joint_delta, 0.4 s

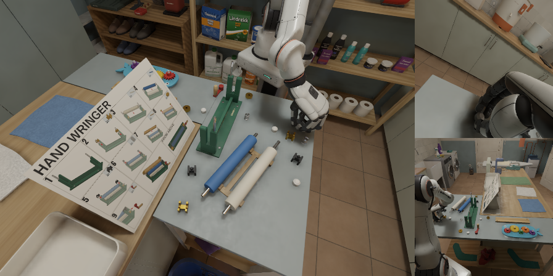R joints -35 17 115 38 53 -119, 394 400 25, 0 1 -100, -23 97 1, 12, tips 21 50 177, 34 84 179, 9 82 178, -14 57 89, -30 56 80. Torso joints 465. Base. Camera 984 503 593, -40 -43 -81, -73 68 0

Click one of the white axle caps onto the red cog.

R537436495440543564488t503519494i498490497m499491496r500501493l500501495 B500500500
